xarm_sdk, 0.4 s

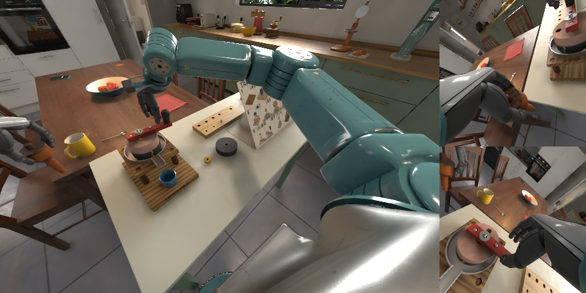R 624 -108 217, -1 9 -100, 99 16 1, 43, tips 15 18 124, 21 76 125, 4 76 125. L 681 197 193, 0 0 -100, -82 57 0, 46, tips 15 -14 124, 21 -74 125, 4 -75 124. Base. Camera 163 -47 493, 57 -41 -71, -59 -81 0
right.set_servo_cartesian([624.2, -108.3, 217.3, 179.6, -5.2, 99.0])
right.set_gripper_position(377)
right.move_thumb(15.0, 18.2, 123.9)
right.move_index(21.1, 75.6, 125.3)
right.move_middle(3.8, 75.9, 125.0)
left.set_servo_cartesian([680.9, 197.5, 193.2, 179.9, -0.1, -124.8])
left.set_gripper_position(404)
left.move_thumb(15.3, -14.0, 124.4)
left.move_index(20.8, -74.2, 125.1)
left.move_middle(3.8, -75.1, 124.4)
base.move(0.0, 0.0, 0.0)

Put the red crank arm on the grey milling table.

right.set_servo_cartesian([621.5, -110.0, 180.8, 180.0, -5.8, 98.5])
right.set_gripper_position(143)
right.move_thumb(15.1, 31.8, 124.0)
right.move_index(21.1, 60.8, 125.3)
right.move_middle(3.8, 61.5, 125.1)
left.set_servo_cartesian([680.9, 197.1, 193.6, 179.9, -0.1, -124.8])
left.set_gripper_position(273)
left.move_thumb(17.0, -42.0, 118.4)
left.move_index(19.7, -57.3, 121.2)
left.move_middle(4.3, -64.3, 121.0)
